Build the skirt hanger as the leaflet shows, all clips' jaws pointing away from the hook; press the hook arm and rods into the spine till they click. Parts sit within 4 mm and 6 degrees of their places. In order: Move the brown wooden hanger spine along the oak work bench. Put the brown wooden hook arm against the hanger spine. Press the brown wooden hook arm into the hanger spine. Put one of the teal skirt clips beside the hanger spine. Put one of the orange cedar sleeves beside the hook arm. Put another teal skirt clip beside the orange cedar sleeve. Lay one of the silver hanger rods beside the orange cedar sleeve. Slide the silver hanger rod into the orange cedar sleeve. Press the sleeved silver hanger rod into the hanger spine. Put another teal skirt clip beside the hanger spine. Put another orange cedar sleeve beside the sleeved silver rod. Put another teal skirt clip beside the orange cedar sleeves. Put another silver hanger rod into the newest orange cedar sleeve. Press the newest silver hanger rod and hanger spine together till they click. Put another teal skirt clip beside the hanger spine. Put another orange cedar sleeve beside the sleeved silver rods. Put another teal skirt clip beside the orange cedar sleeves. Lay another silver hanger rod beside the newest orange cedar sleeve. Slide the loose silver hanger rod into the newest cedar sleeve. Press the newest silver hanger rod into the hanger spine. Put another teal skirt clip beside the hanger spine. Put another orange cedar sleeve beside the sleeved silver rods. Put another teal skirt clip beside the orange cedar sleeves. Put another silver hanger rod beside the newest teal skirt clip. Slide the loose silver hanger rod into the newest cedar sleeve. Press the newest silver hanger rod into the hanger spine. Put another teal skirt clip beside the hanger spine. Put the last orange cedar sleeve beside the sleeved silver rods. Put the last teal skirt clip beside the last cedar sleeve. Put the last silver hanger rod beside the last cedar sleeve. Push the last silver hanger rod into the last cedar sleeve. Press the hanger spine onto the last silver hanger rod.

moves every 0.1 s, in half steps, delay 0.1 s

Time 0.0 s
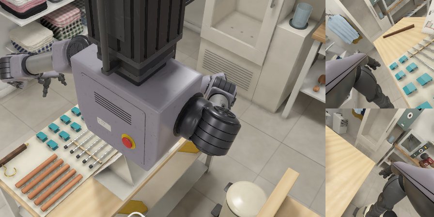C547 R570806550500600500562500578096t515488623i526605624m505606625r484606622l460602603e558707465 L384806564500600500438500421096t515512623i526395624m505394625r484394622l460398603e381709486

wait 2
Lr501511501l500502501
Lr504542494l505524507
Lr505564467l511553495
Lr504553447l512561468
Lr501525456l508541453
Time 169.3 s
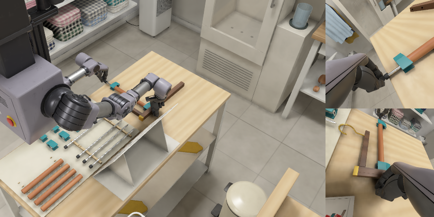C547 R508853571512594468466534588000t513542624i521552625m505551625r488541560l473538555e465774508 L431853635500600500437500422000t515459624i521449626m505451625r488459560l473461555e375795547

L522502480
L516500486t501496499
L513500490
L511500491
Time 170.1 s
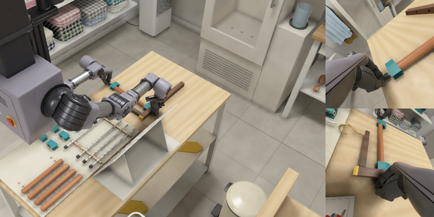C547 R508853571512594468466534588000t513542624i521552625m505551625r488541560l473538555e465774508 L437853630500600500437500422000t515459624i521449626m505451625r488459560l473461555e379795543

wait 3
Lt500497498
Li500502499
hold
R498500501 L502500499i500502499
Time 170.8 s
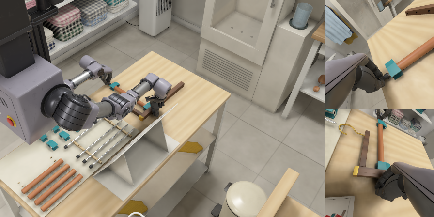C547 R508853571512594468466534588000t513542624i521552625m505551625r488541560l473538555e465774508 L437853630500600500437500422000t515459624i521449625m505451625r488459560l473461555e379795543

R493500505 L507500495
R489500509 L513500490
R487502510 L512500488
R484502509 L516502486
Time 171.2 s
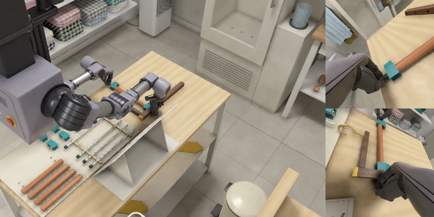C547 R507852572513594468467534588000t513540624i521551624m505548624r488541560l473538555e465773509 L438853629499600501437500422000t515459624i521449625m505451625r488459560l473461555e380795542

R483504510t500504498 L519502483
R480504509 L520502480
R477506508t501505498m500504501 L522504480
R477508508499498503500 L522504480
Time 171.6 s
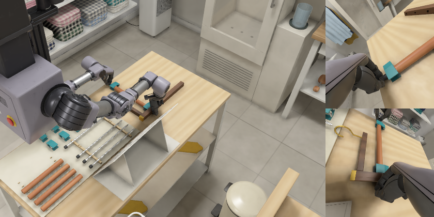C547 R507852573513594468467534588000t513538624i520547623m505545623r488541560l473538555e464773509 L439853629499600502438500422000t515460624i521450625m505451625r488459560l473461555e381795542

Rt501506498m500506502 L520502480
R479510503
Rm500508503
hold
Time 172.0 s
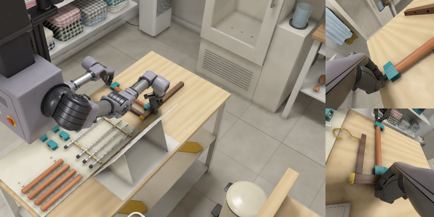C547 R507851575513594469467533588000t514536624i520546622m505543622r488541560l473538555e464773509 L439853628499600502438500422000t515460624i521450625m505451625r488459560l473461555e382795541

hold
R479514498t501506498 L518504481
L520504480
R478514499 L519502479
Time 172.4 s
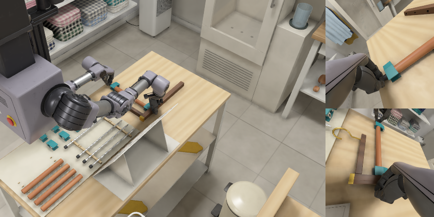C547 R507851575513594469467534588000t514536624i520546622m505543622r488541560l473538555e464773509 L440853628499600502438500422000t515460624i521450625m505451624r488459560l473461555e382795541

Rm500510504
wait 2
R486514493t501506498 L509504490
R494514487 L498504496
R501514482 L490502502
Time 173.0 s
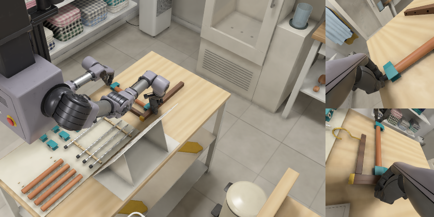C547 R507851574513594469467533588000t514537624i520547623m505544622r488541560l473538555e464773509 L439853628499600501438500422000t515460624i521450625m505451624r488459560l473461555e381795542

R507516477 L484502509t500497499i500501500
R509514476 L480502513i500501500
R510508483 L479500516t500497499
R508504492t501507497i500498499m500499499 L485500511
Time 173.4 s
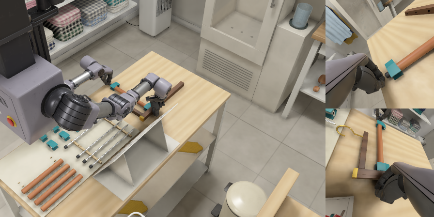C547 R509852571512594469467534588000t515540623i521552624m505550625r488541560l473538555e465775507 L437853630500600500437500422000t515460624i521449625m505451624r488459560l473461555e379795543

R507500495t503520491i499491496m500491495
Rt505530484i499485493m500485491r500501498l500501498 L498500501i500502499
Rt504522489i499489495m500489494r500501497 Lt500496499
Rt500486502i500502501m500504502r500499506l500499505
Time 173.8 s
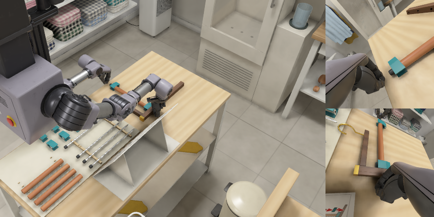C547 R510853570512594468466534588000t514545621i521551624m505549624r488541560l473539555e466775507 L435853632500600500437500422000t515460624i521449625m505451624r488459560l473461555e378795544

Rt500488503i500500501
R500494500t500490502 L502496499
R502458499t500495501 L502472499t500505501i501494502m500492502r500500502l500500501
R504422498t500499501i500499500 L498444501t500520502i502479502m500477502r500501504l500501503
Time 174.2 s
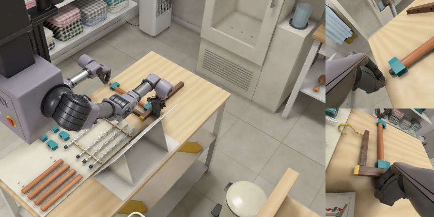C547 R510852570512594468466534588003t515535623i521552625m505552625r489540566l473538559e466775507 L435853632500600500437500422000t514459624i521449625m505451625r488459560l473461555e378795544

R510408498503500501500m500499500 L489436500500496500500t500530501i502473501m500473502r500501505l500501504
R517404495506498504500i500499500 L479442498500488500500i502476499m500474499r500501504l500501504
R530408489510498507500t500503500 L470462496500482500500i502485498m500484499
R544410485515496509500t500503500m500499500 L463480495500478500500
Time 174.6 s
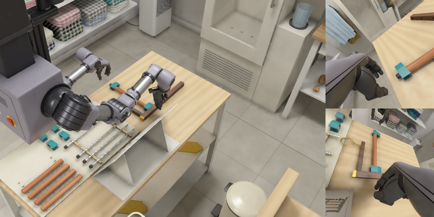C547 R512833569512595471465531588003t515534624i521552626m505552626r489540566l473538560e464778504 L432840631500600501441501420045t515484625i523424627m505425627r489460565l473462558e377796543

R552412484520496511500t500504500 L456494495500476500500
R554416483521496513500t500503500 L458500494501476502500
R554416483521494513500t500504500 L458500494501476502500
R556416484522494510500t500504500 L459500496500476500500
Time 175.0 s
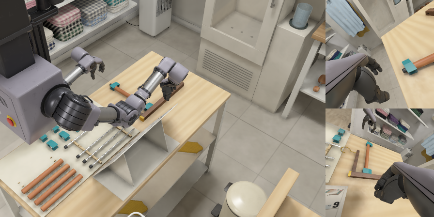C547 R522814567505599485461516591000t515537624i521551626m505551626r489540566l473538560e475777500 L423838630500600501456501410058t514489625i524417625m505416626r489460566l473463559e372799538

R556418484522496510500t500504500 L457500497500476500500
R554418485523496512500t501501500i500499500m500499500 L456502495501476502500
R554416483523496512500t502513495i499492497m500493496r500500499l500500498 L456500495503476501500
R549418483523496512500t504525488i499485493m500487492r500500497 L458500494503476501500
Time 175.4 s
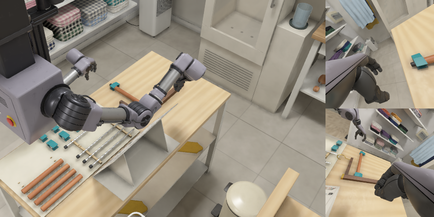C547 R534796564498600502457497590000t515540624i521552626m505551626r489540566l473538560e489770494 L414838629500600501473501404058t514489625i524417625m505416626r489460566l473463559e368801535

R537424479525494513500t504528486i499484492m500487492l500500497 L456502495501476502500
R519432474529494516500t503519492i499489495m500492496r500500497 L456500495500476500500
R490448472531494517500t501509497i499494498m500498499r500500497l500500498 L456500495500476500500
R463468470531492515500t500499500i500499500m500502501l500500498 L456502495501476502500
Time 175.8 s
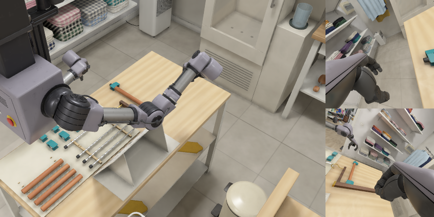C547 R541778561488597520454476586000t515544623i521551625m505547623r489540563l473538557e500763486 L405838628500600502491502400058t514489625i524417625m505416626r489460566l473463559e363803532

R443482470531492515500r500500497l500500498 L456500495501476502500
R440490472529494516500i500498499r500501497l500500498 L461500495500478500500
R461496482518496512500t500501499r500501498l500501499 L477500497500488500500
R485500496r500501500 L491500500501496502500
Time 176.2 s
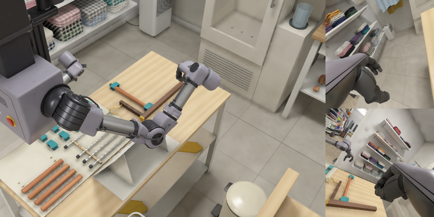C547 R531772555476588540454453575000t515541624i521552626m505549624r489541559l473538555e501772469 L395838627499600503509503400058t514489625i524417625m505416626r489460566l473463559e358804531

Rr500500501
hold
Rr500500501
hold
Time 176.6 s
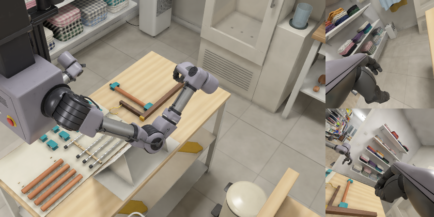C547 R529772554474586543454450573000t515541623i521551625m505549624r488541559l473539554e501773466 L394838627499600503511503401058t514489625i524417625m505416626r489460566l473463559e358804531

R500500500 B500497500
Rl500500501 B502489500
Rt500502500 B503477500
Ri500498499m500499500 B505466500
